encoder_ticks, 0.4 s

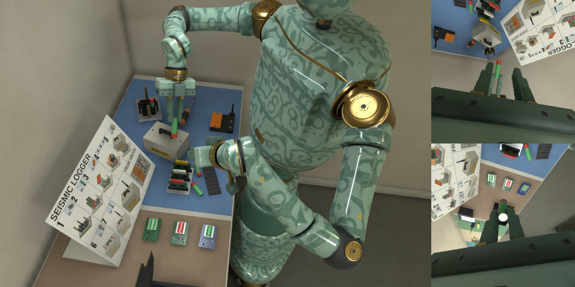R joints 75 45 -70 122 105 -91 13, 407 -94 364, 21 40 -89, -98 6 -20, 17. L joints 49 45 -42 125 107 -85 -8, 399 86 390, 19 -70 -69, 96 0 26, 34. Torso joints 517. Base. Camera 595 580 1040, -29 -59 -75, -92 40 5
2898,2558,1248,3441,3247,1012,2197,17,2605,2564,1574,3465,3267,1082,1954,34,517,0,0,2048

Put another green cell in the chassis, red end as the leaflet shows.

2839,2716,1251,3411,3290,1016,2072,11,2748,2600,1474,3500,3305,921,2123,34,517,0,0,2048
